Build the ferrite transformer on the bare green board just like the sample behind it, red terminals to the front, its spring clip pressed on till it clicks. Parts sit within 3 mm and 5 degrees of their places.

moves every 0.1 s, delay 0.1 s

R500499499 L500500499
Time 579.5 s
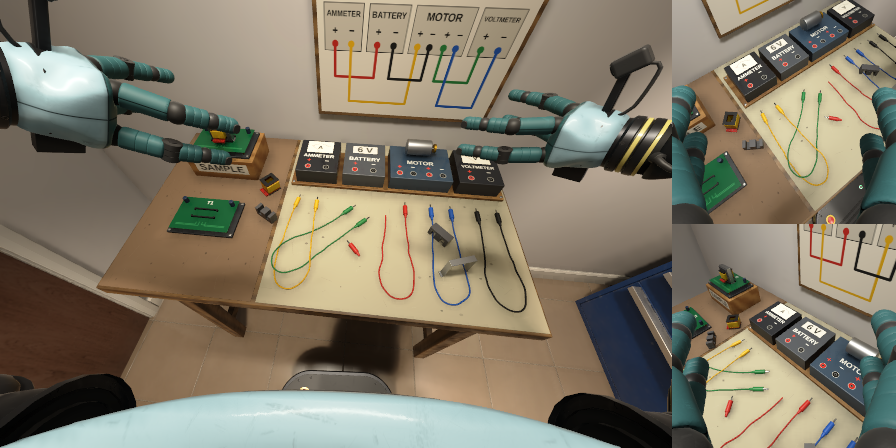C556 R559552336436528572576508564112t519434631i519566631m481566631r481434631e613588243 L460539320555557561573504431112t519566631i519434631m481434631r481566631e382563268

B499503501
B498510502
B496521505
B493531507
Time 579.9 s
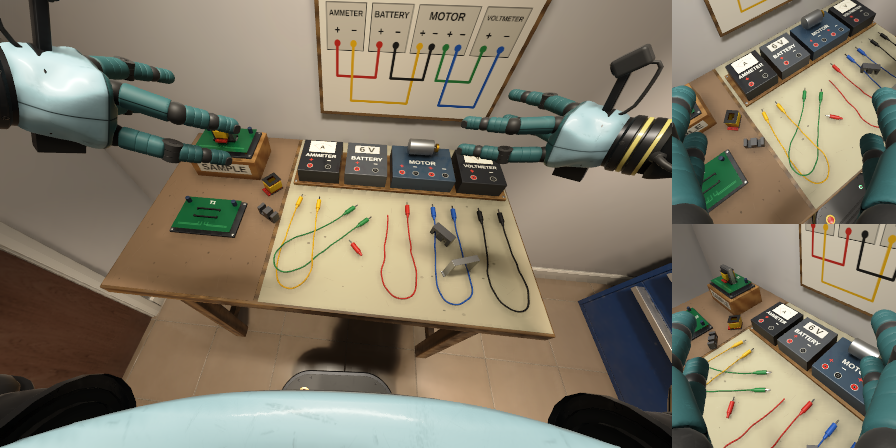C556 R559552336436528572576508564112t519434631i519566631m481566631r481434631e613588243 L459539320554557561573505431112t519566631i519434631m481434631r481566631e381563268

L493500498 B491541509
B489549511
B488555513
B487560514
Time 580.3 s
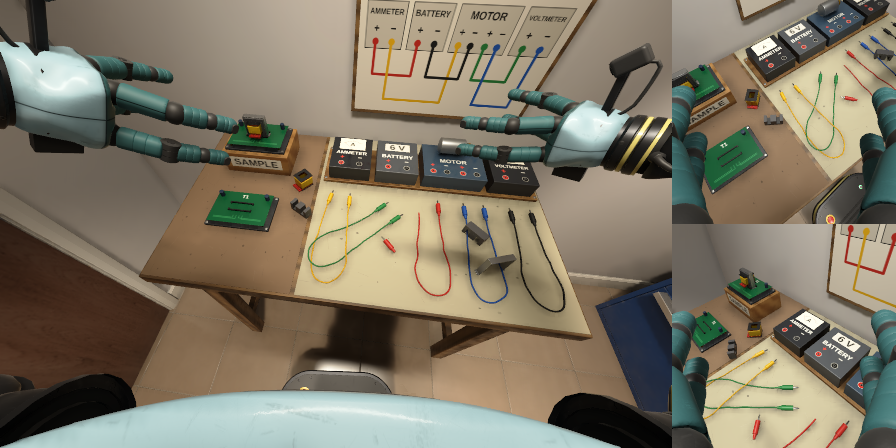C556 R559552336436529572576508564112t519434631i519566631m481566631r481434631e616588243 L459539320555557561573504431112t519566631i519434631m481434631r481566631e384564268

R500500499 B486563515
B485565515
B485565515
B486563515
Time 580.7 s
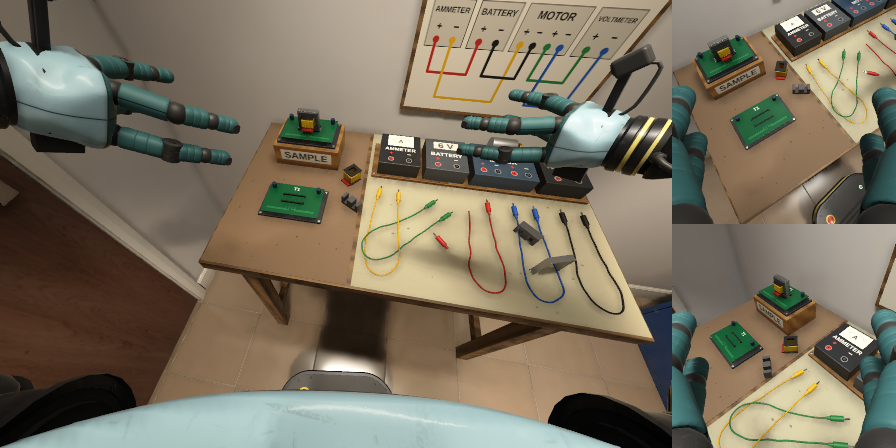C556 R559552336436529572576508564112t519434631i519566631m481566631r481434631e617588243 L460539320555557561573504431112t519566631i519434631m481434631r481566631e385563269

B487559514
B488553513
B490547511
B492539509
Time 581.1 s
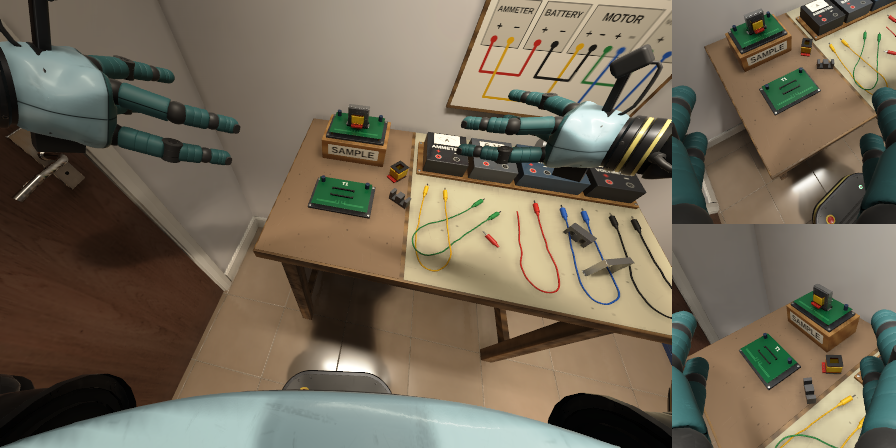C556 R559552336436529572576508564112t519434631i519566631m481566631r481434631e617588243 L460539320555557561573504431112t519566631i519434631m481434631r481566631e385563269

B493530507
B495519505
B498509502
hold
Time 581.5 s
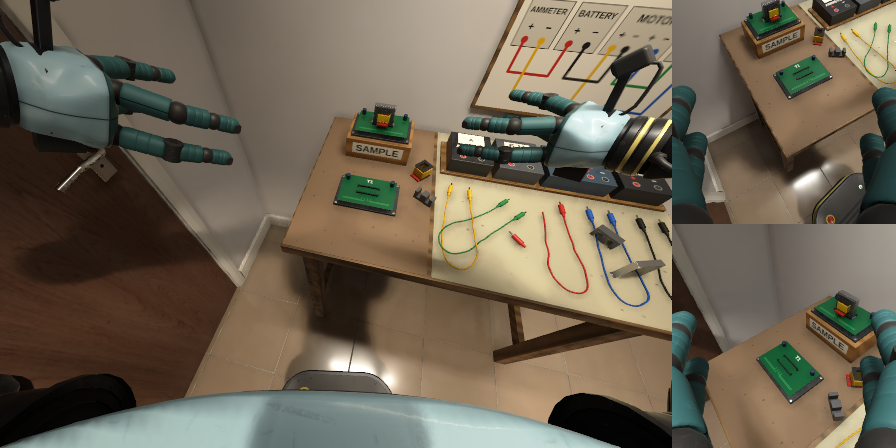C556 R560552336436529572576508564112t519434631i519566631m481566631r481434631e615588244 L460539320555557561573504431112t519566631i519434631m481434631r481566631e384563268

hold
hold
hold
hold
